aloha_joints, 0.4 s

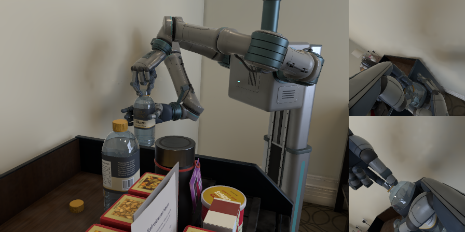R joints 111 10 42 115 -31 109 13, 572 40 173, 74 67 -1, 67 -74 0, 78, tips 15 4 122, 21 103 119, 4 90 123, -12 91 120, -28 93 103. L joints 104 29 92 102 -73 -117 125, 549 20 243, -1 1 -100, -97 -26 1, 17, tips 15 -29 121, 24 -59 122, 6 -64 123, -8 -28 65, -17 -31 56. Torso joints 771. Camera 859 939 447, -40 -87 -28, -91 41 2
[1.822, 0.498, 1.613, 1.783, -1.279, -2.042, 2.180, 0.19, 0.015, -0.029, 0.121, 0.024, -0.059, 0.122, 0.006, -0.064, 0.123, -0.008, -0.028, 0.065, -0.017, -0.031, 0.056, 1.945, 0.175, 0.731, 2.016, -0.543, 1.894, 0.226, 0.83, 0.015, 0.004, 0.122, 0.021, 0.103, 0.119, 0.004, 0.090, 0.123, -0.012, 0.091, 0.120, -0.028, 0.093, 0.103, 0.771]

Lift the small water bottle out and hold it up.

[1.825, 0.499, 1.615, 1.784, -1.274, -2.044, 2.181, 0.02, 0.018, -0.055, 0.111, 0.022, -0.051, 0.119, 0.005, -0.047, 0.115, -0.008, -0.029, 0.064, -0.016, -0.031, 0.057, 1.947, 0.183, 0.728, 2.018, -0.545, 1.886, 0.230, 0.81, 0.015, 0.003, 0.122, 0.021, 0.103, 0.119, 0.004, 0.082, 0.123, -0.012, 0.085, 0.120, -0.028, 0.097, 0.101, 0.771]
